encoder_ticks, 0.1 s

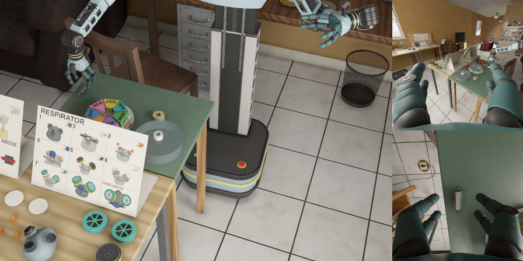R joints -5 59 -6 68 65 -69 -101, 345 -573 48, 0 1 -100, 11 99 1, 64, tips 19 -40 131, 19 40 131, -19 41 131, -19 -41 131. L joints -25 18 67 125 127 -97 33, 289 349 441, 58 -81 -7, -81 -58 -2, 112, tips 19 66 131, 19 -66 131, -19 -66 131, -19 66 131. Torso joints 808. Base. Camera 1819 370 1451, -67 -20 -71, -28 96 0
1989,2719,1978,2822,2783,1263,900,64,19,-40,131,19,40,131,-19,41,131,-19,-41,131,1763,2249,2807,3476,3493,950,2427,112,19,66,131,19,-66,131,-19,-66,131,-19,66,131,808,0,0,2048

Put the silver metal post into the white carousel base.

1986,2628,2104,2822,2661,1194,860,65,19,-40,131,19,40,131,-19,41,131,-19,-41,131,1763,2249,2806,3476,3492,950,2426,112,19,66,131,19,-66,131,-19,-66,131,-19,66,131,808,0,0,2048
